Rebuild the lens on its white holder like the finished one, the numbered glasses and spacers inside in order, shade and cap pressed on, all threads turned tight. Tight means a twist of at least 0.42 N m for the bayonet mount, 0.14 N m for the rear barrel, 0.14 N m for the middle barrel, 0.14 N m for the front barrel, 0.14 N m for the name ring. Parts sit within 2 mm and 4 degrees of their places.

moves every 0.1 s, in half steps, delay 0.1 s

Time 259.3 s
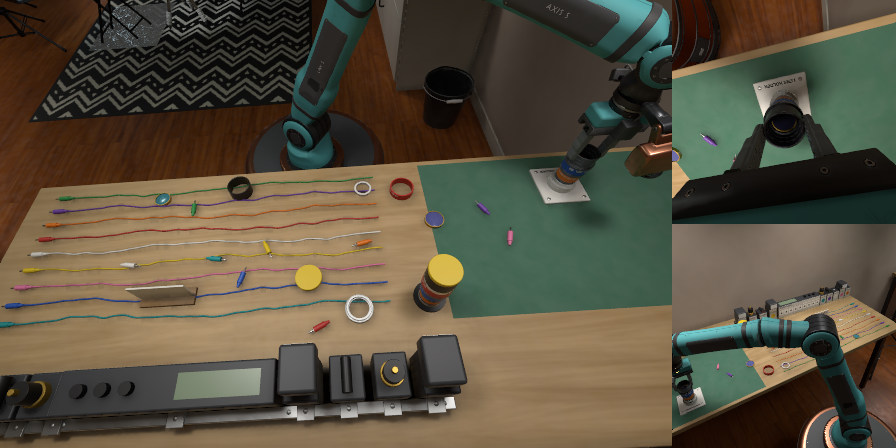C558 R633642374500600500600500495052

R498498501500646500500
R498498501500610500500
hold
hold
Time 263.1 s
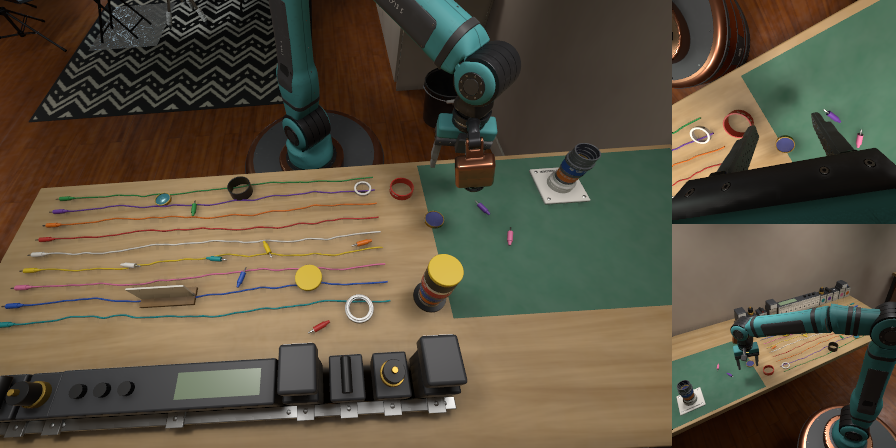C558 R557647375500600500599500484074

R369548502498464501500
R393550503498470501500
R419550501498478501500
R448544501
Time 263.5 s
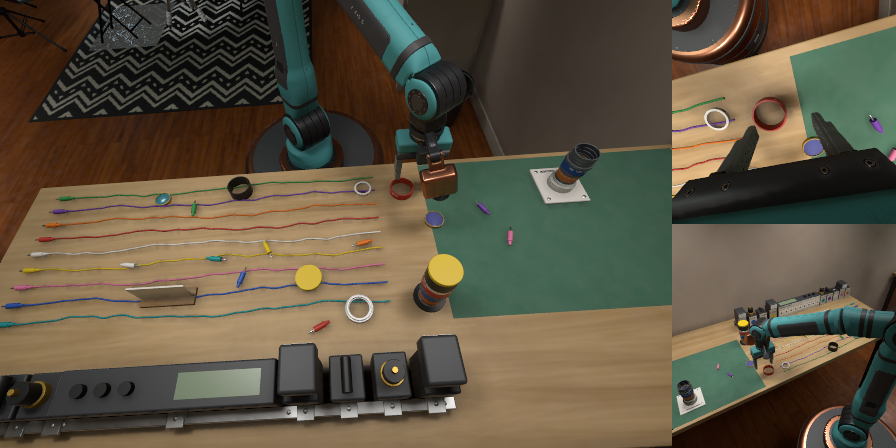C558 R539655375500600500600499503074

R471536502500492500500
hold
R495510503
hold
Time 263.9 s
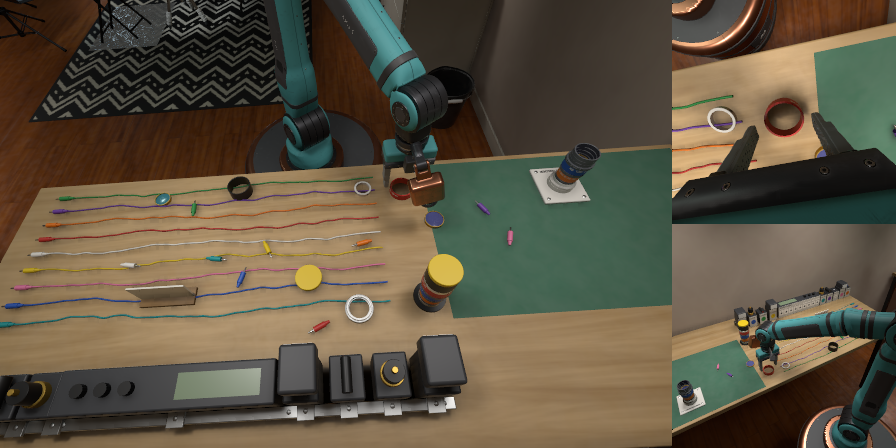C558 R534661375500600500600500508074

hold
R498498501
hold
R498500501
R498506501
R501516502
R501528502
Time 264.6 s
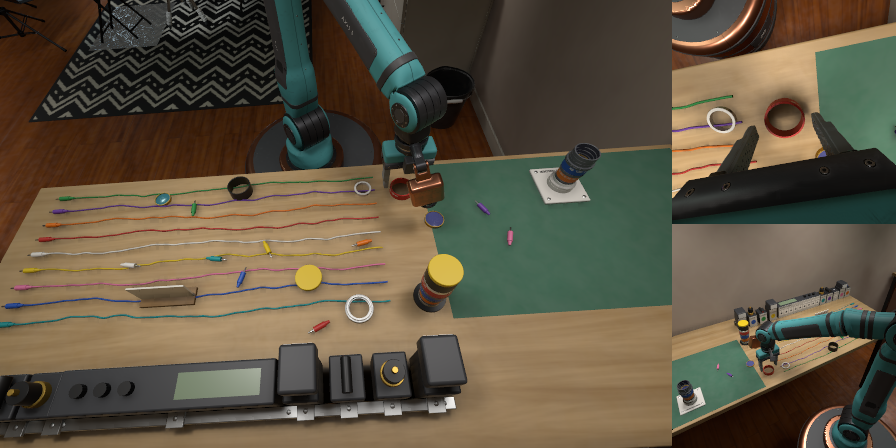C558 R534661375500600500600500508074

R501536502
R498534501
R498526501
hold
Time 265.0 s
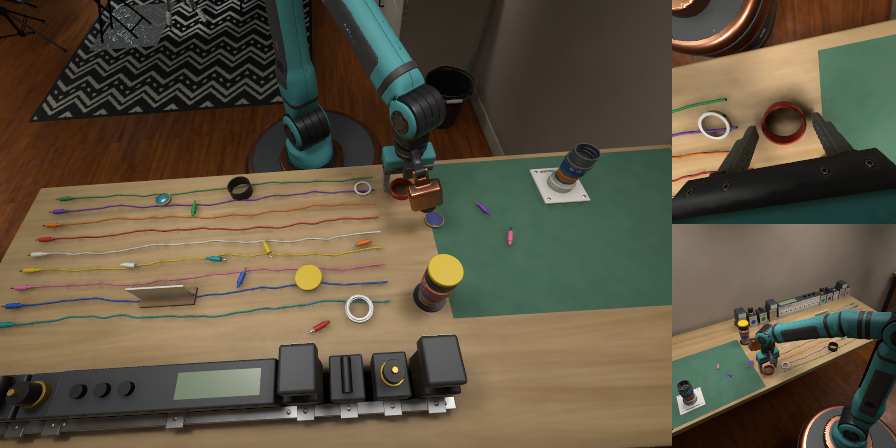C558 R534666375500600500600500508074

hold
R499500503
hold
hold
hold
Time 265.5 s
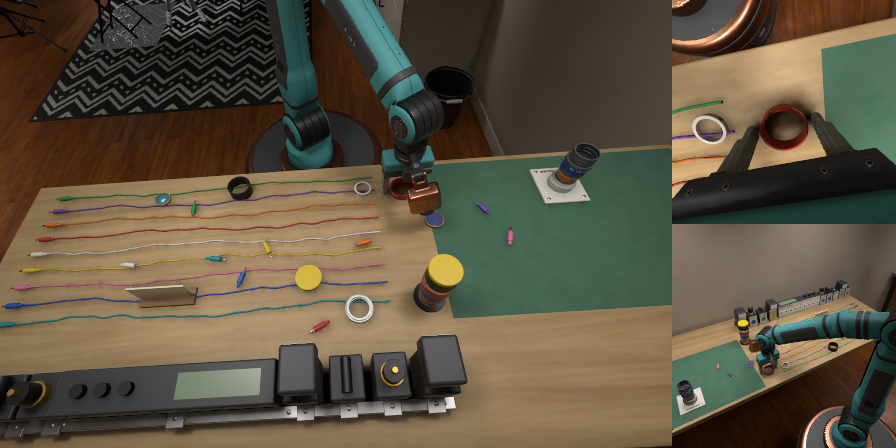C558 R534668375500600500600500508074

R498498501500500500477
hold
hold
hold
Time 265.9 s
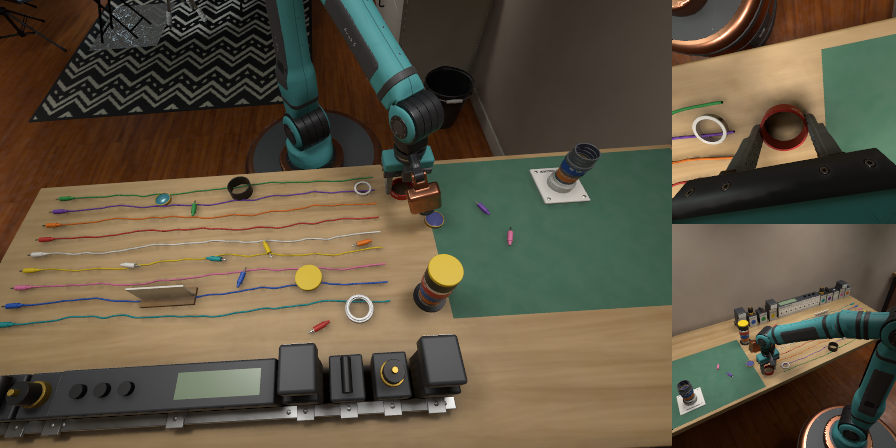C558 R534668375500600500600500508058

hold
R498498501500500500492
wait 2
R501484502
R508468502
R526448502497496499500
R549436503497492499500
R582436504496486500500
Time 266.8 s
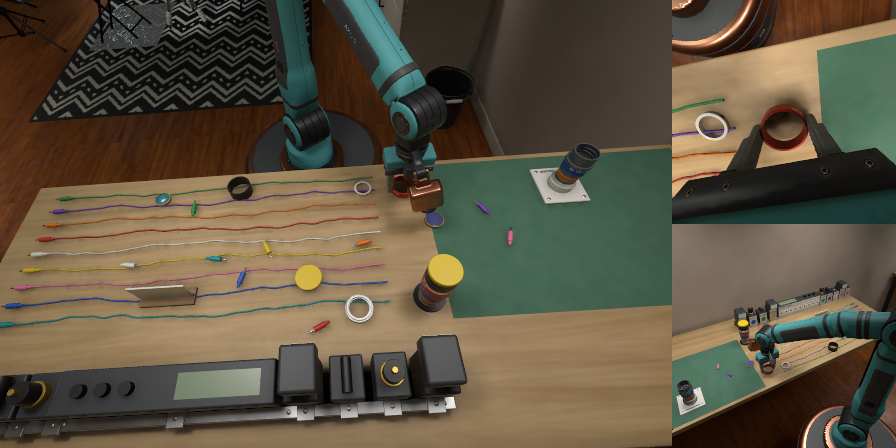C558 R535665375500600500600500508058

R610438502496482500500
R632444504495478498500
R642446503495478498500
R648448505495478498500
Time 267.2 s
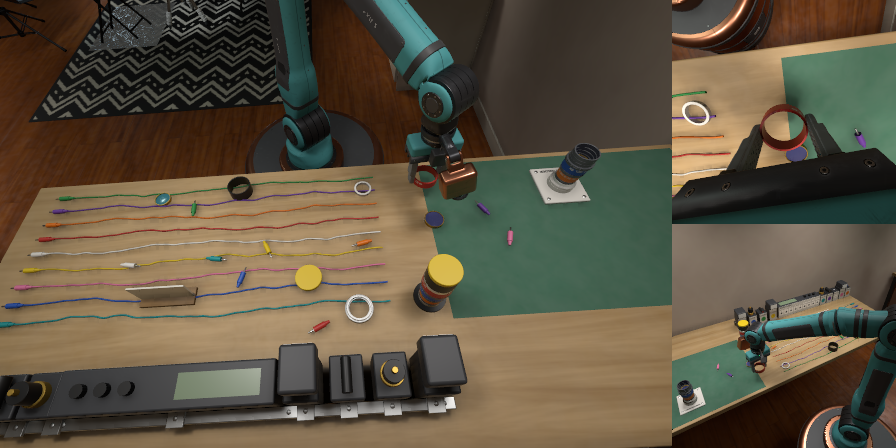C558 R552655375500600497598500518058

R648448505494478497500
R650450504494476497500
R648450505495476496500
R648450505495476496500
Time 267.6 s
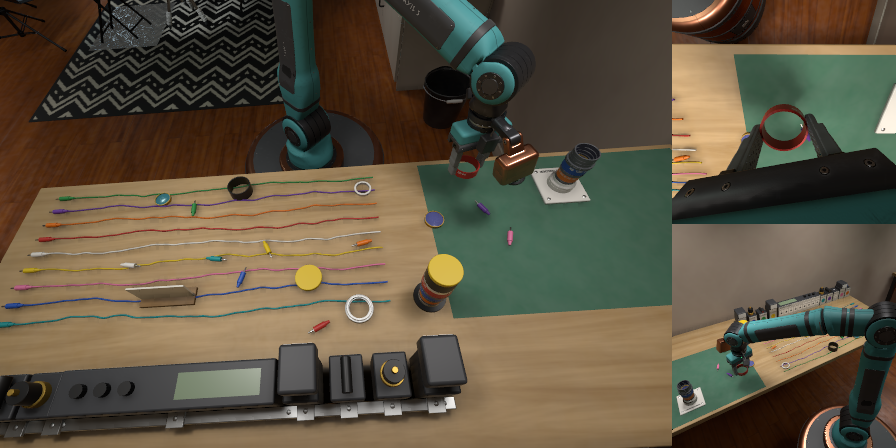C558 R572648375501600494596501528058

R648450505495476496500
R648448505494476497500
R648448505494476497500
R650450504494476497500
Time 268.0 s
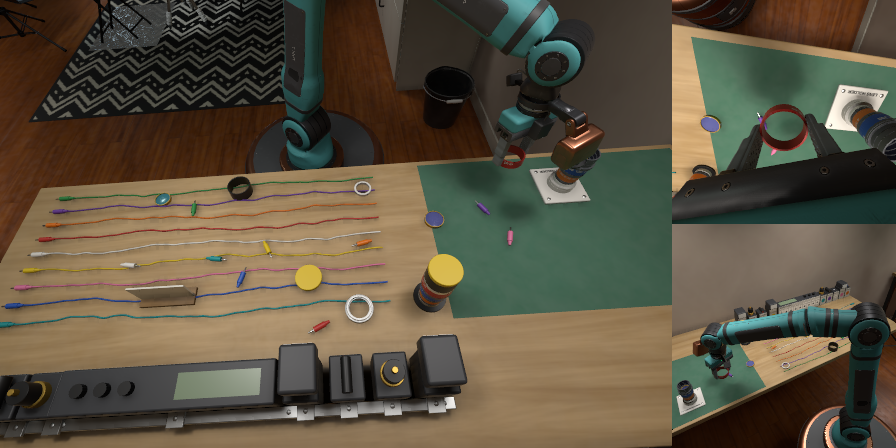C558 R594641375503600492592500540058

R648452505495478496500
R636456504495478496500
R624464503497482495500
R602480504497484495500
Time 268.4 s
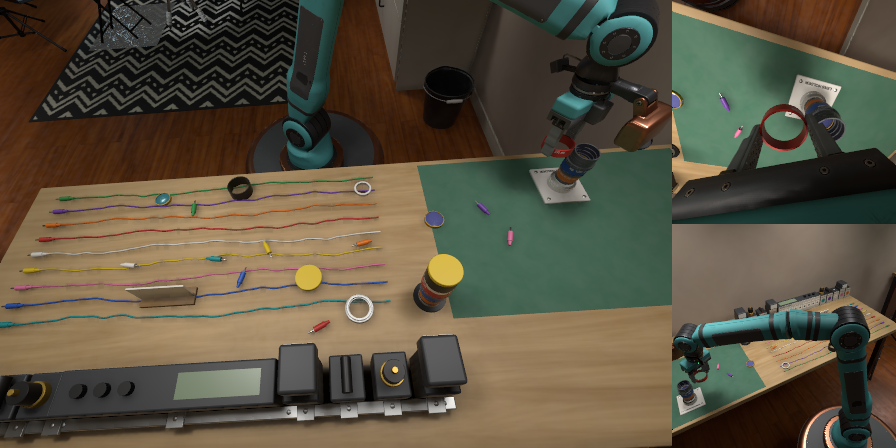C558 R619633375506599489585501552058

R579498503
R552512504
R529518503499496498500
R513514502
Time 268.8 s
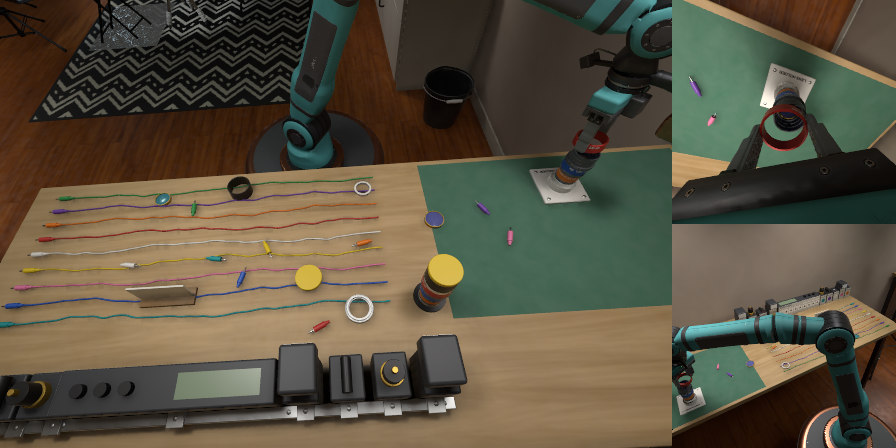C558 R631632375508599489582500557058

hold
hold
hold
hold
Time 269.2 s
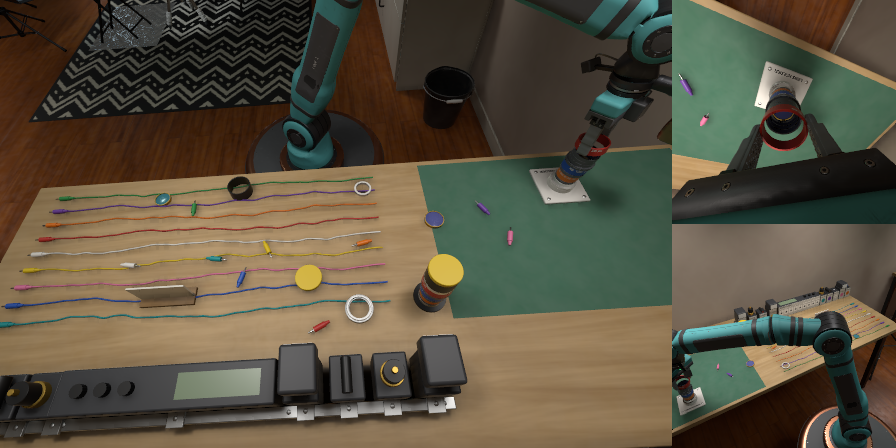C558 R633635375508599489582500558058

R496500502
R496504502
R496506502
R498508501
R500508500
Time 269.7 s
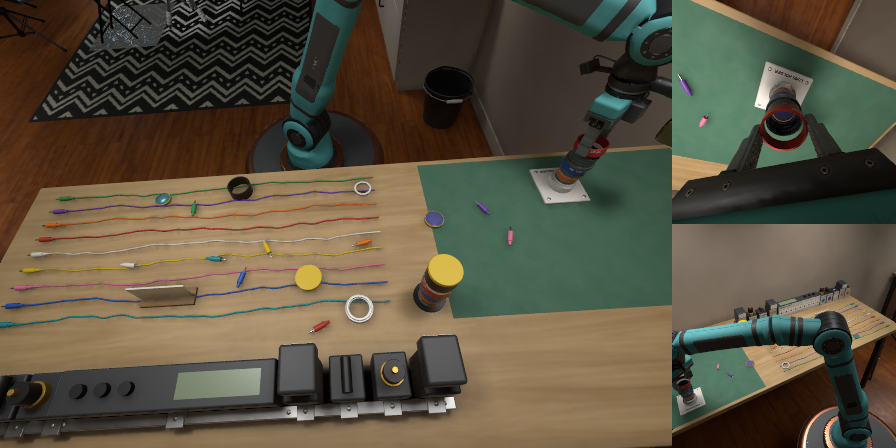C558 R633636375508599489582500558058

R500506500
R502504499
R500502500501500502500
R500504500502500504500
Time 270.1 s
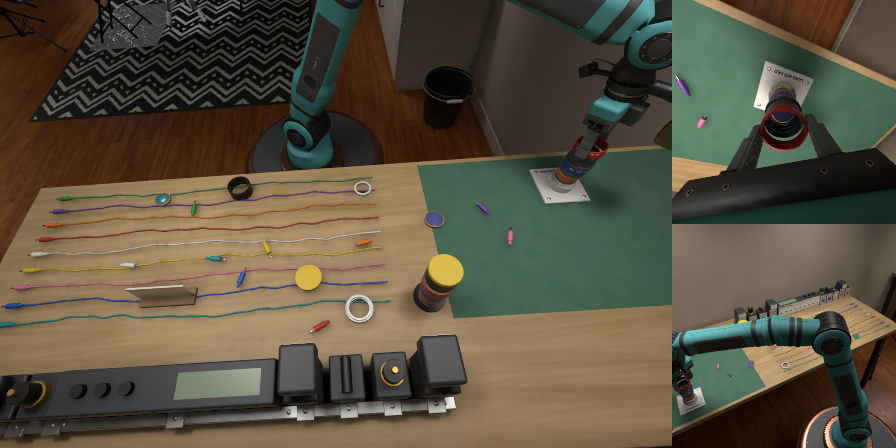C558 R633637374508599489582500558058

R498504501505500504500
R498504501508500507500
R498504501514500509500
R498504501515500510500
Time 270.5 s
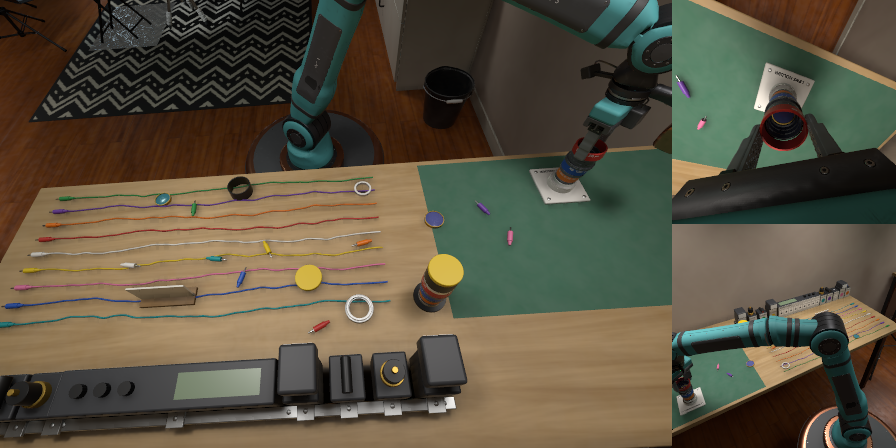C558 R633638374506599492582500558058

R499504503515500510500
R499506503511500508500
R497506504
R496510502
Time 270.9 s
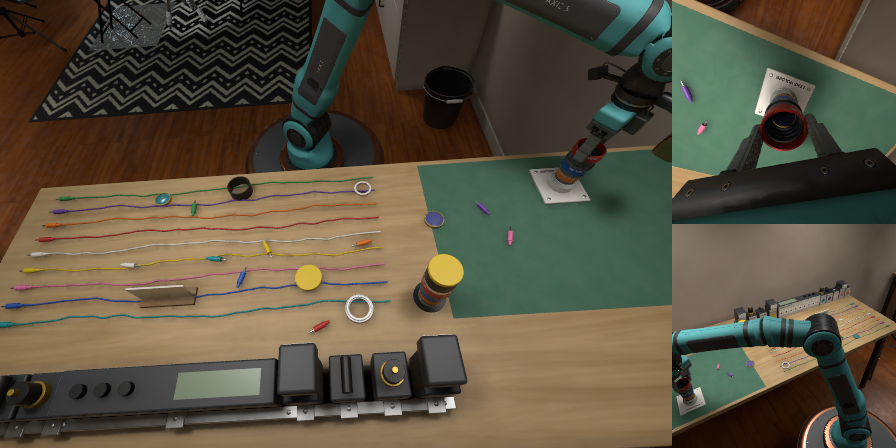C558 R633639374501600499582500558058

R496512502
R498512501
R499512503
R499510503
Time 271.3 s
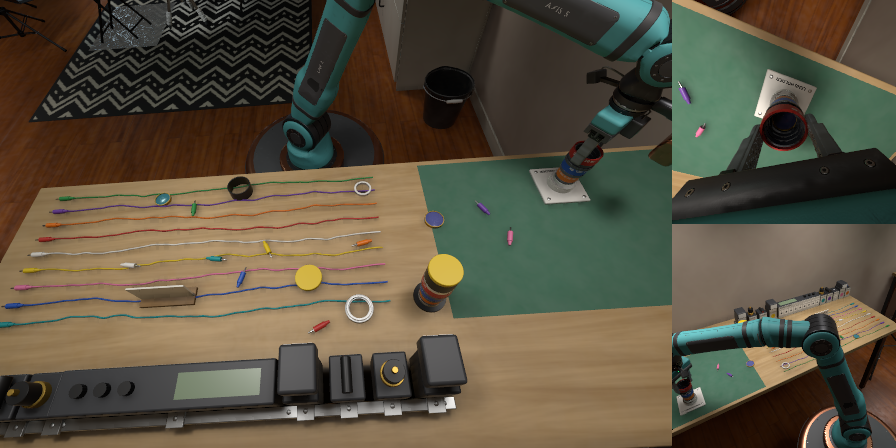C558 R633641374500600500582500558058

R499510503
R498506501
R498504501
hold
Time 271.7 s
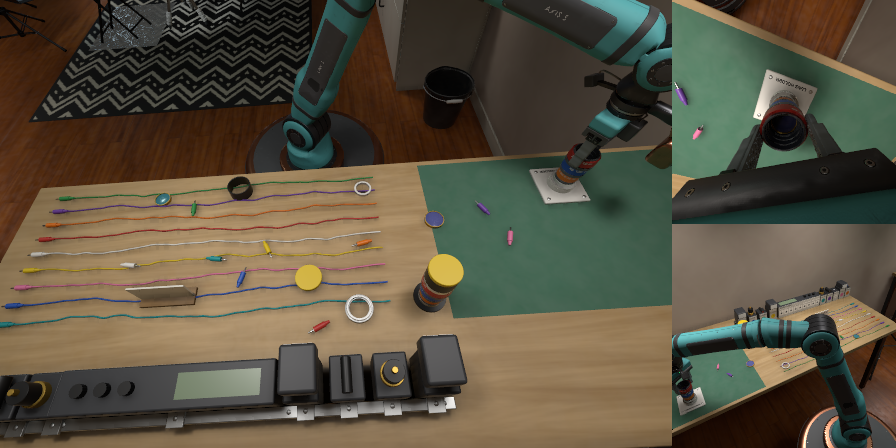C558 R633643374500600500582500558058

hold
hold
R498496501500500500510
hold
hold
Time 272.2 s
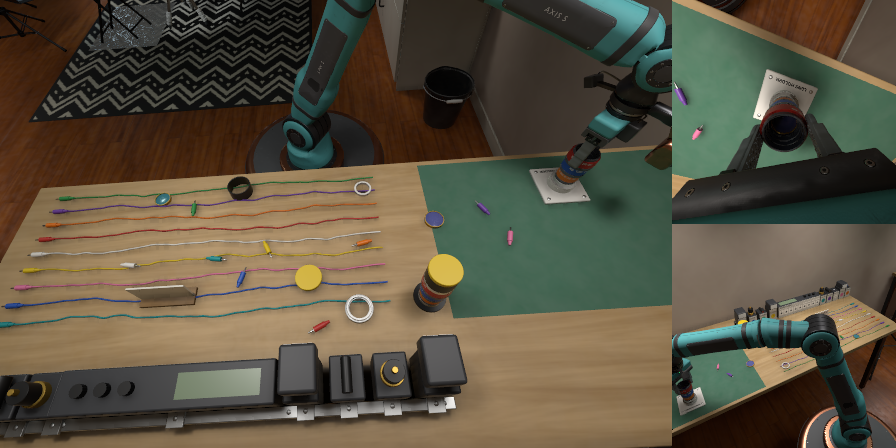C558 R633643374500600500582500558064

hold
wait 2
R499482503
R499464503
R497432504
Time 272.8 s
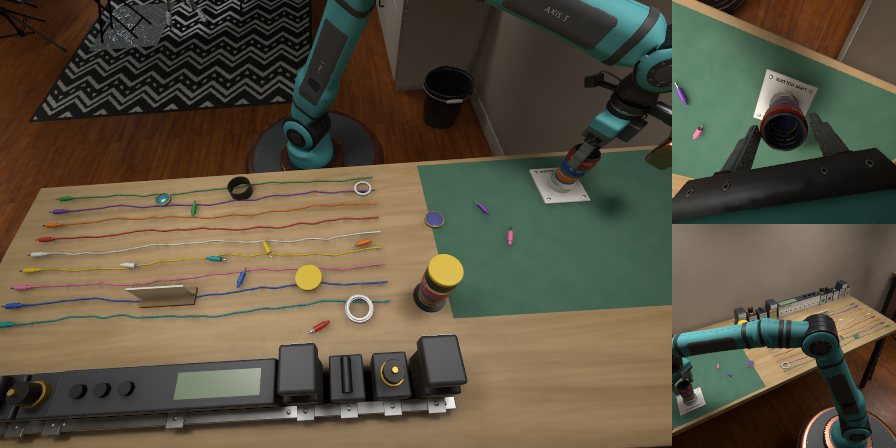C558 R633643374500600500582500558068

R492408502
R480404501500498500500
R464414501
R439440501500496500500
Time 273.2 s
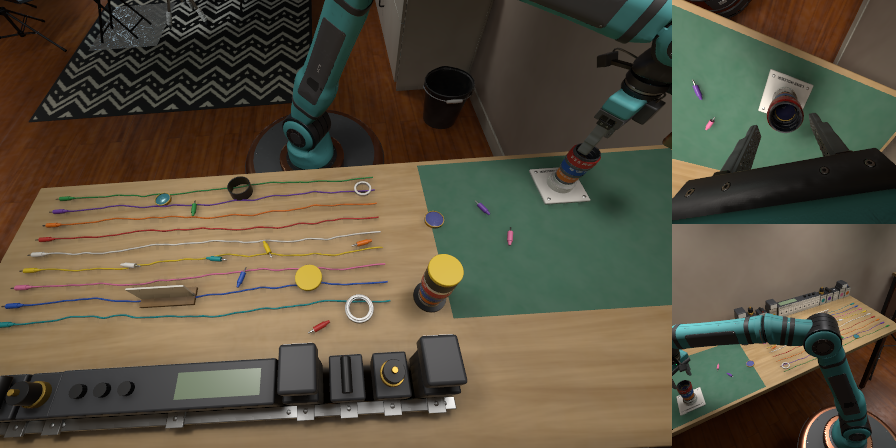C558 R631629374500600500581500558068

R411464500500494500500
R382488500500492500500
R361504500500492500500
R349514502500490500500
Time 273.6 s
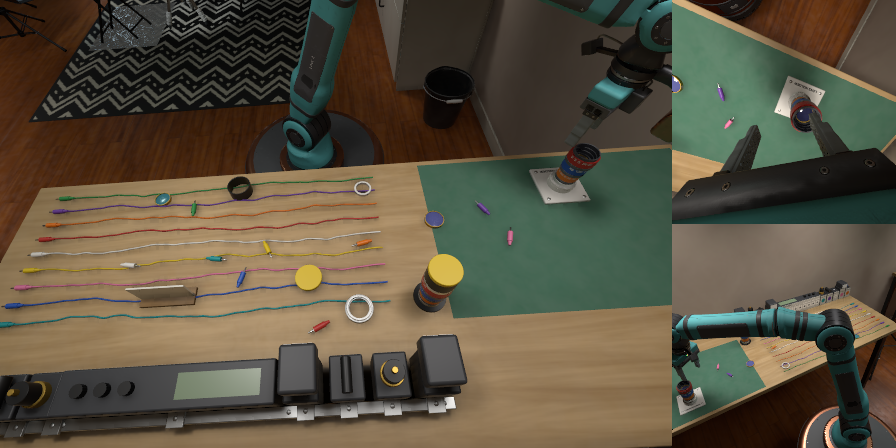C558 R619625374500600500580500561068

R343518500500490500500
R342518501498490501500
R341518499498490501500
R341518499498490501500
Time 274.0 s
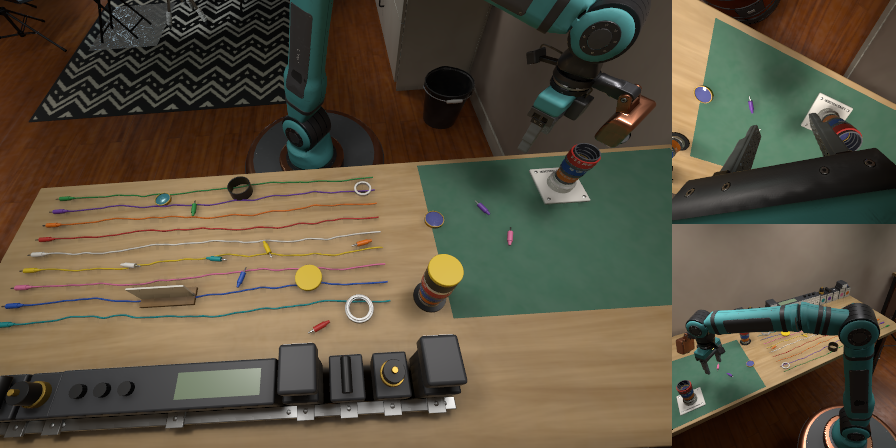C558 R596628374501600500576499565068

R342520501500490500500
R342520501500490500500
R342518501500492500500
R341518499499492503500
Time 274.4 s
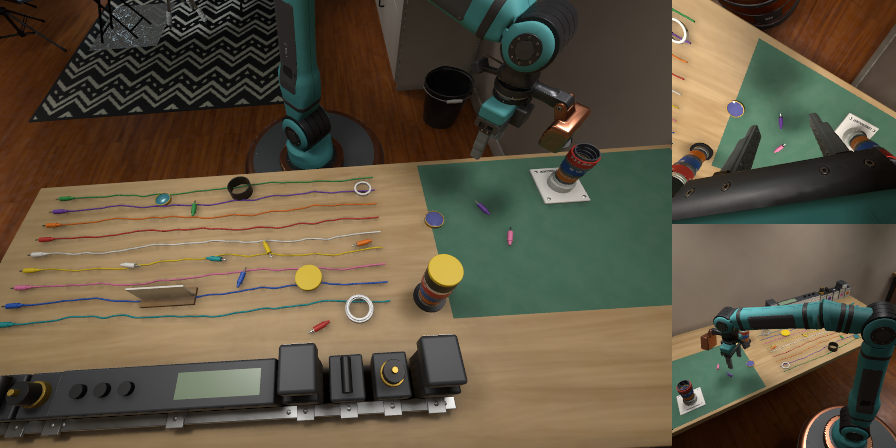C558 R572632374501600500573499568068

R339518500499492503500
R339520500499490503500
R342518501500490500500
R342518501500490500500
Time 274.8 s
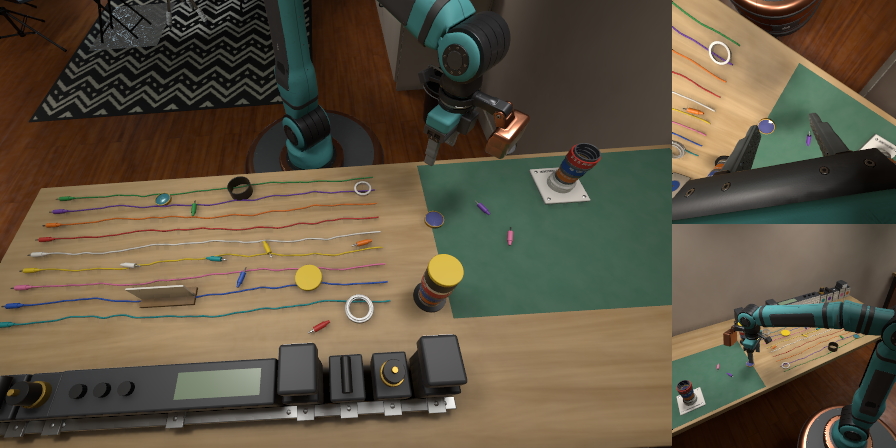C558 R548635374500600500570500572068

R341518499500490500500
R341520499498490501500
R341520499498490501500
R341520499499490503500
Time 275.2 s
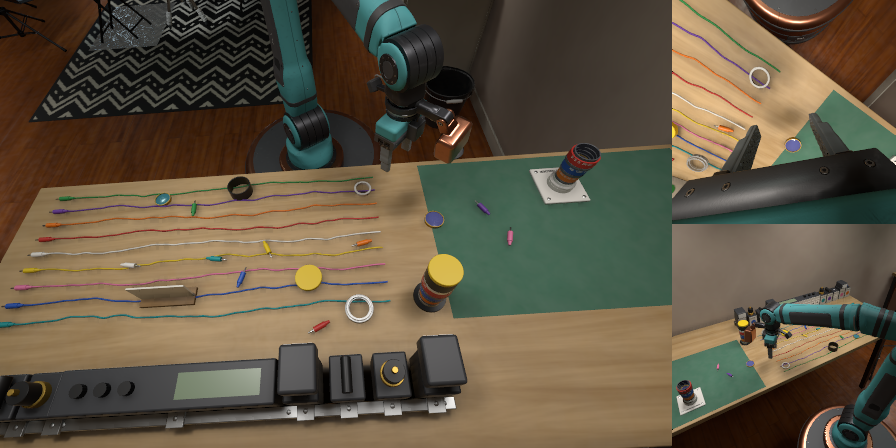C558 R524638374501600500566499575068

R341518499499490503500
R341518499499490503500
R341518499499490503500
R341518499498490501500
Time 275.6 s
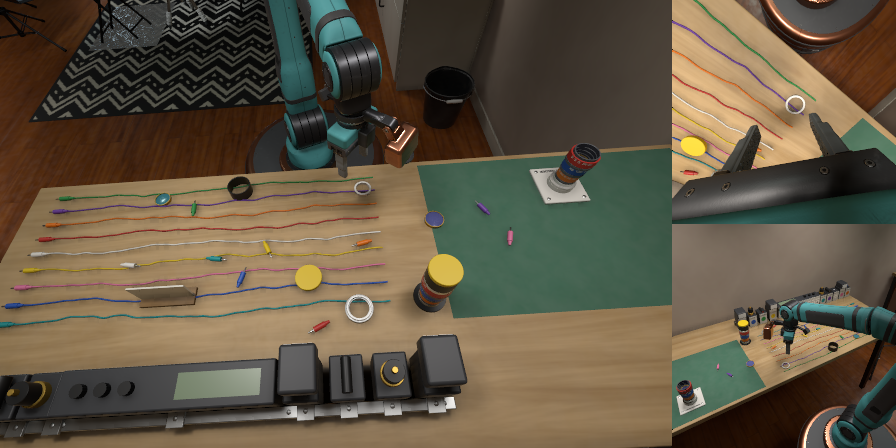C558 R500642374501600500562499579068

R341520499500490500500
R341520499498492501500
R341520499499492503500
R341520499499492503500
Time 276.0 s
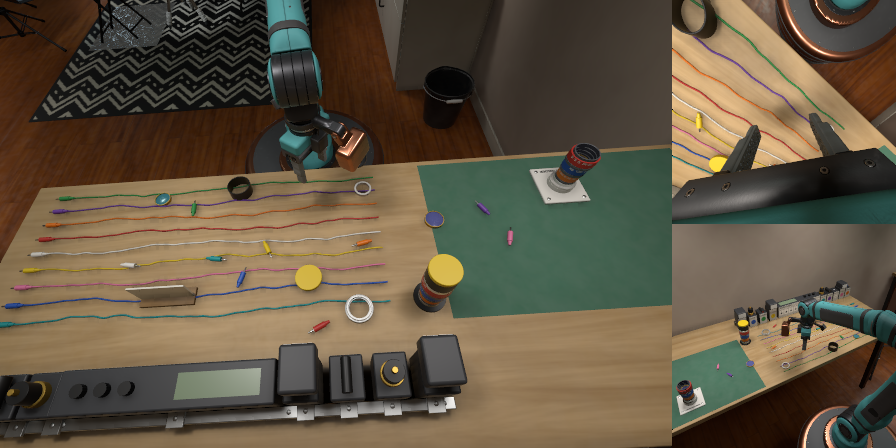C558 R476645375501600500558499582068

R340518498499490503500
R340518498501490502500
R340520498501490502500
R340520498501490502500
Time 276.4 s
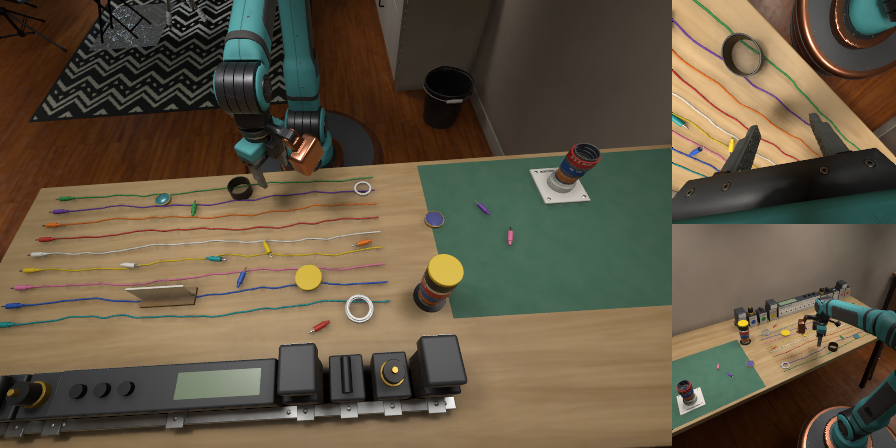C558 R452648375501600500554499584068

R340520498499490503500
R341518499499490503500
R340520498499490503500
R340520498499490503500
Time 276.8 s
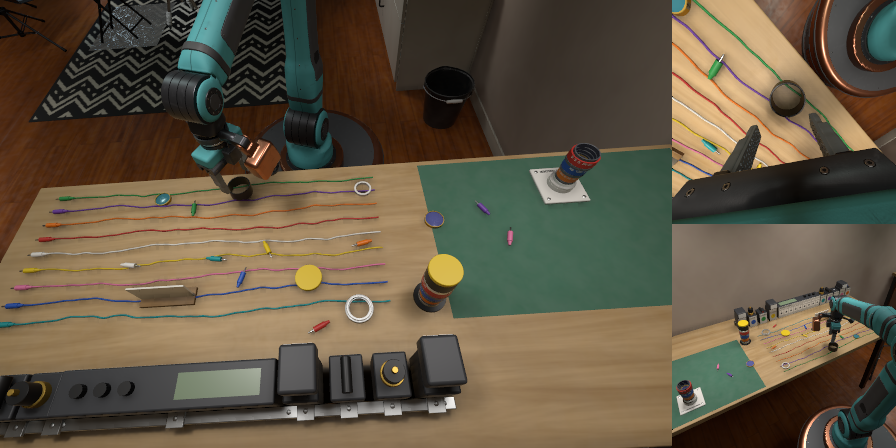C558 R429651375501600500549499587068

R338520499499490503500
R338520499500492504500
R340520498502492504500
R344520498501492502500
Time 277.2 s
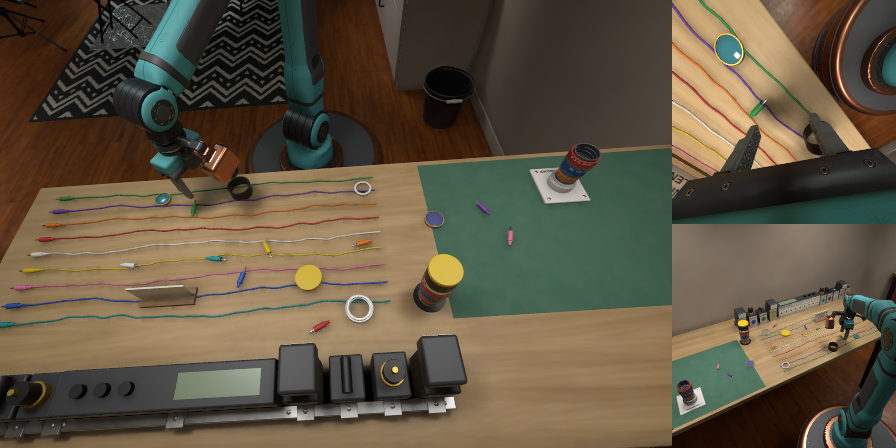C558 R405655375501600499545500589068

R353522497501492502500
R375528499501492502500
R402536498499494503500
R436536500
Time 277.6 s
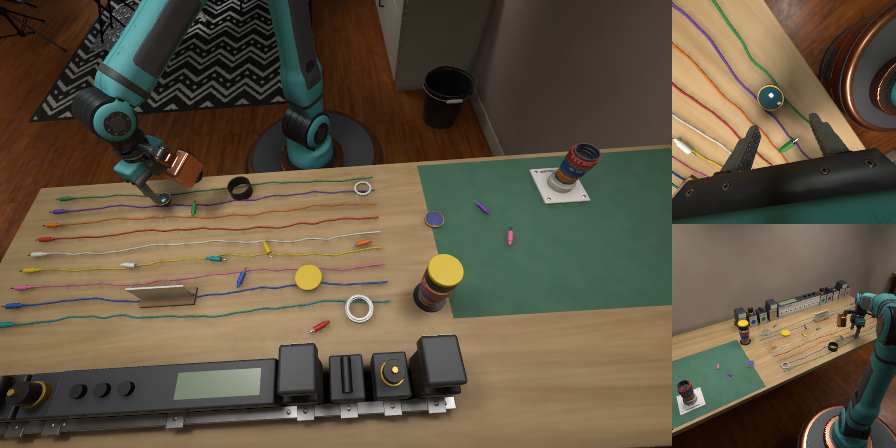C558 R383659375501600500541500591068

R463532499
hold
R494510501
hold
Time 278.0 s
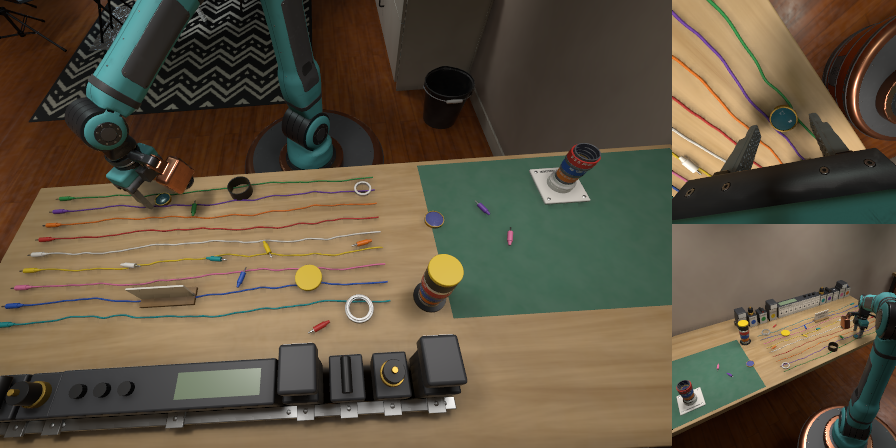C558 R377664375500600500540500592068

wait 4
R503498501
R504498500
hold
hold
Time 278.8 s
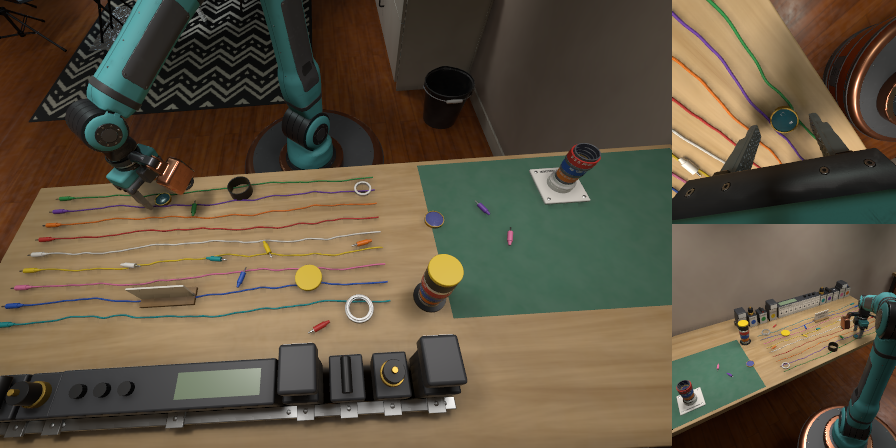C558 R377664375500600500540500592068

hold
hold
R501502502500500500488
R502508504
R502516504
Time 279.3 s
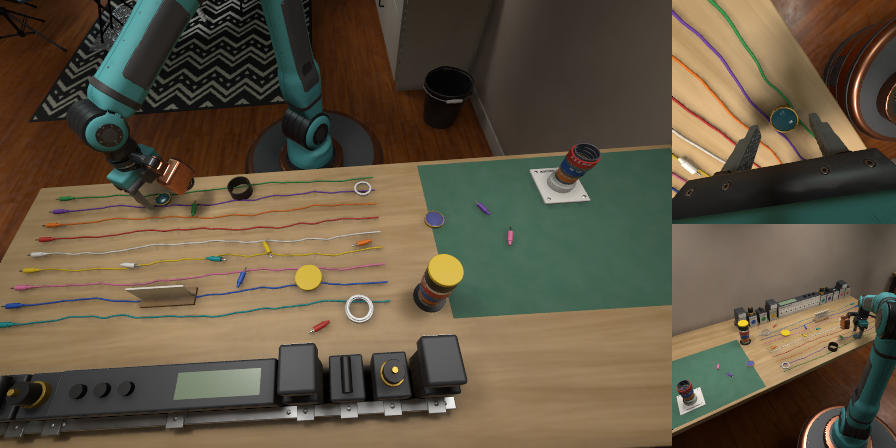C558 R377664375500600500540500592058

R502520504
R501518502
R501512502
R501506502
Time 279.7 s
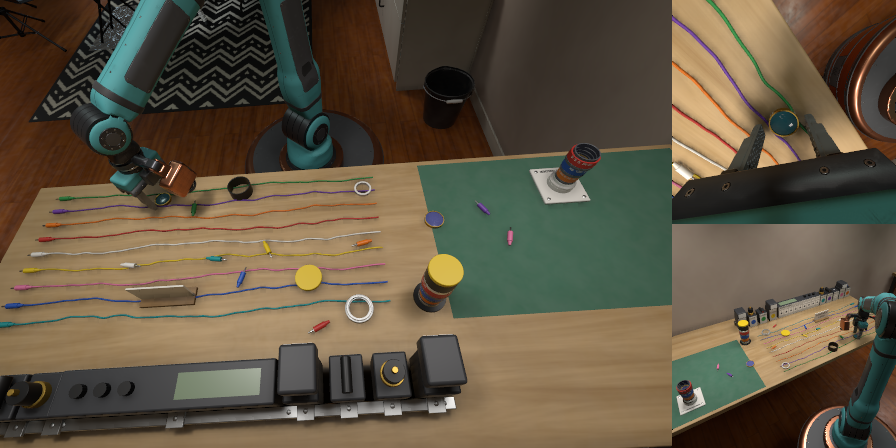C558 R377667375500600500540500592056

hold
hold
hold
R503498501500500500480
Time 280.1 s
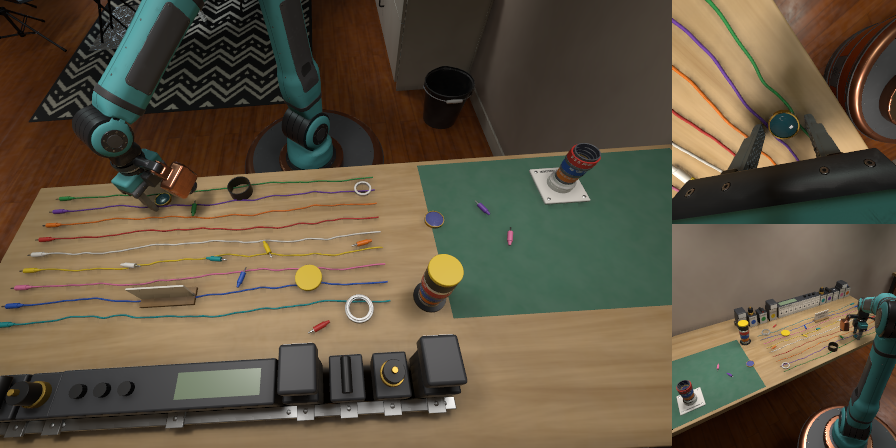C558 R377668375500600500540500592056

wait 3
R501498502
hold
hold
R504484503
R510470501
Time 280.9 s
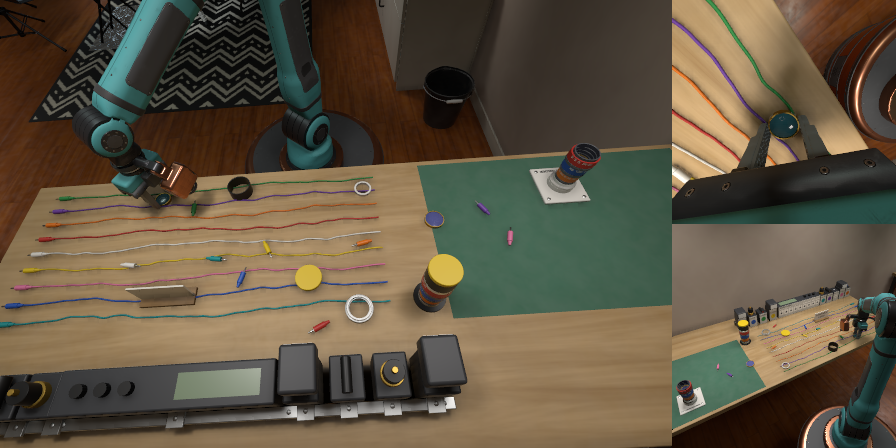C558 R377668375500600500540500592040

R528454501
R551448502500498500500
R585452502500496500500
R614460505500496500500
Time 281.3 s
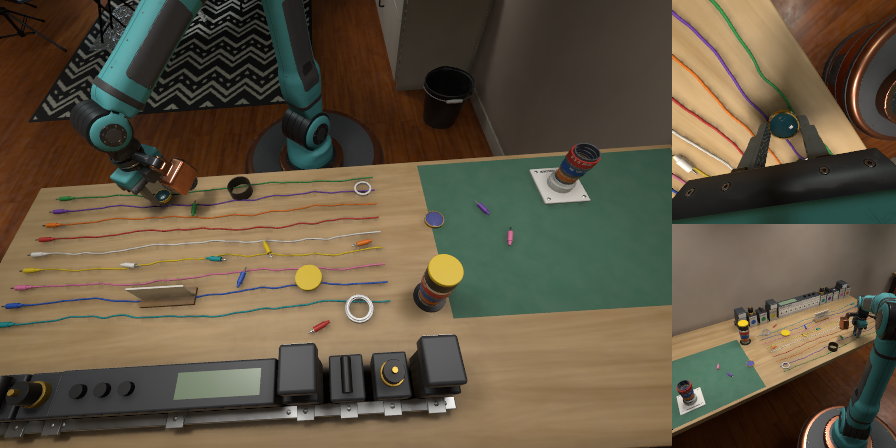C558 R380663375500600500540500592040

R638470503500496500500
R650474504500496500500
R654478503500494500500
R657478504499494498500
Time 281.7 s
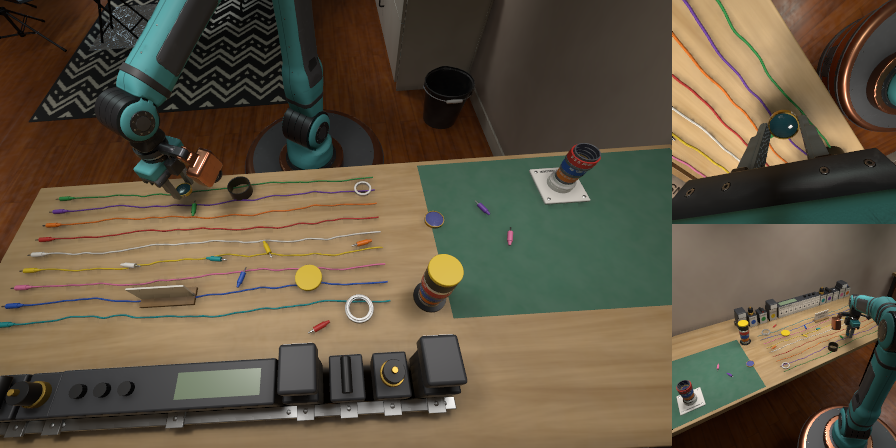C558 R398658375499600500538500593040

R657478504499494498500
R657480504
R657478504499496498500
R657480504499494498500
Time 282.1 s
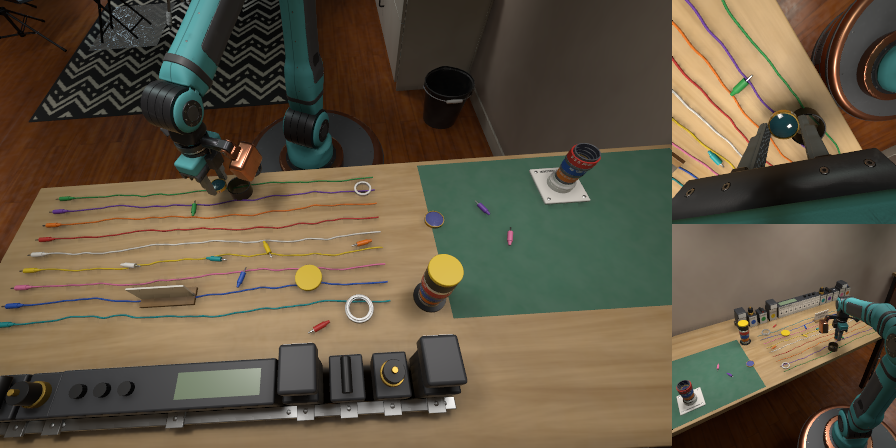C558 R422655374499600500535500594040

R658480506
R658480503501494497500
R658478503501494497500
R657480504
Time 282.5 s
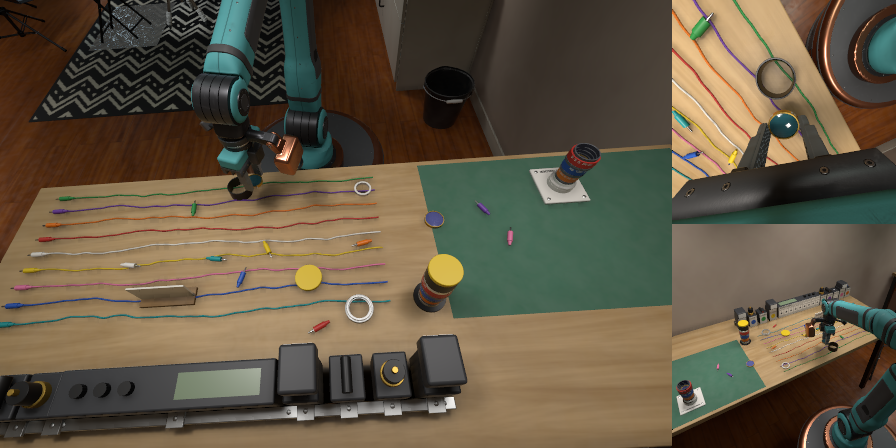C558 R445652375499600500533500595040

R657478504499494498500
R657478504
R658478503499494498500
R658480503
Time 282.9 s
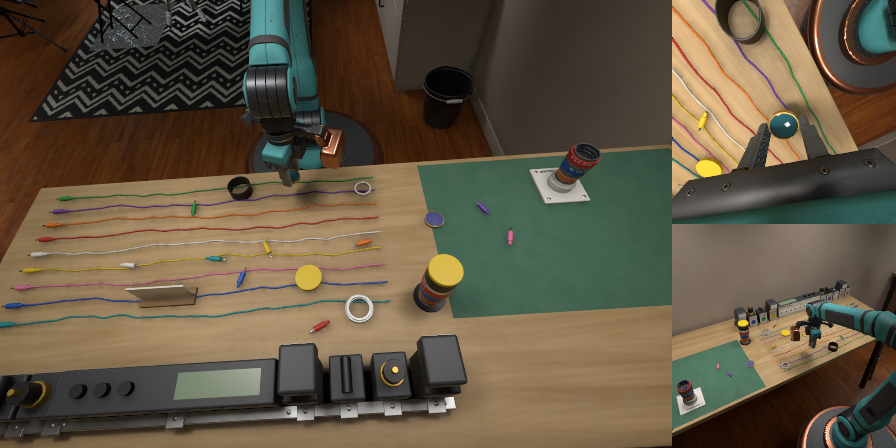C558 R469650375499600500530500595040

R658480503501494497500
R657480504
R657478504501494497500
R657478504
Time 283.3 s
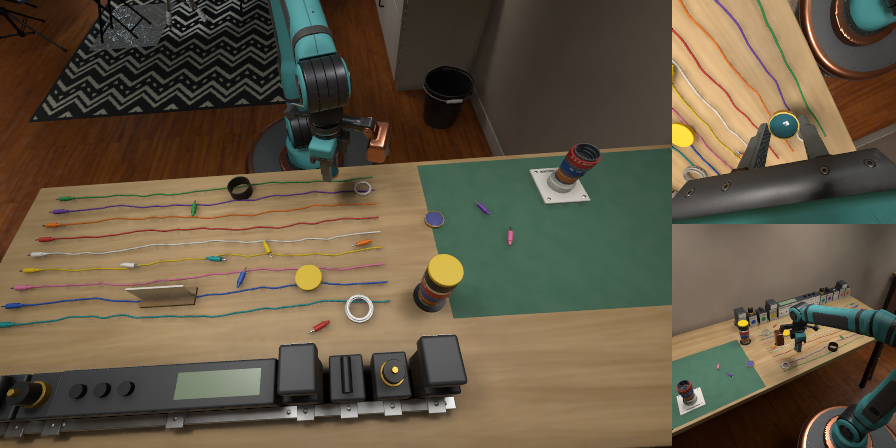C558 R492647374499600500527500596040

R658480503501494497500
R658480503
R658480503499494498500
R658480503
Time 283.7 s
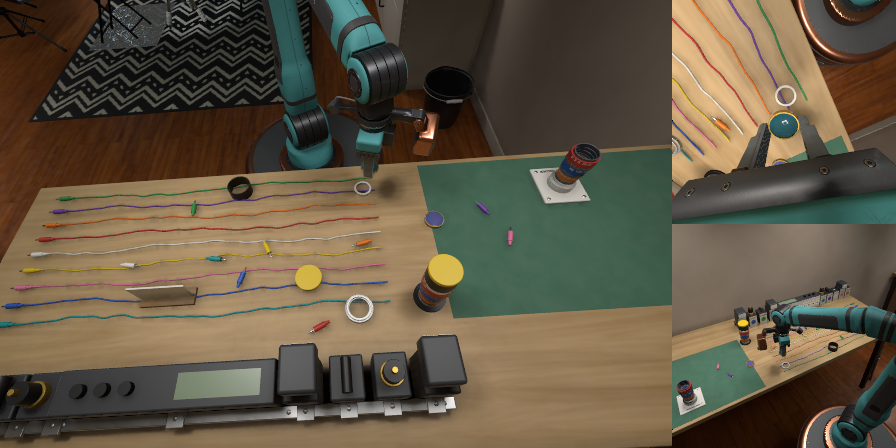C558 R516644374499600500525500597040

R658480503499494498500
R657480504
R657480504501494497500
R658480503
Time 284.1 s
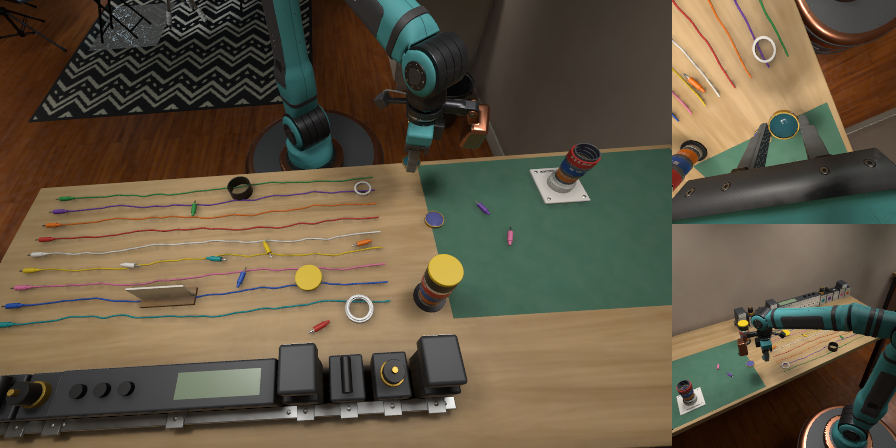C558 R539641374499600500522501598040

R658478502501494497500
R658480502
R658480502500494500500
R657480504
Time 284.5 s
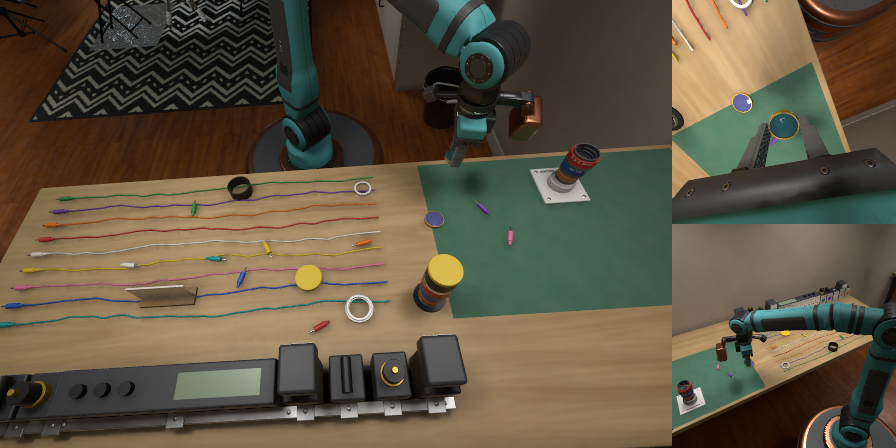C558 R563638374500600500519500598040

R657480504500496500500
R657480504501496497500
R656478502501494497500
R654478503
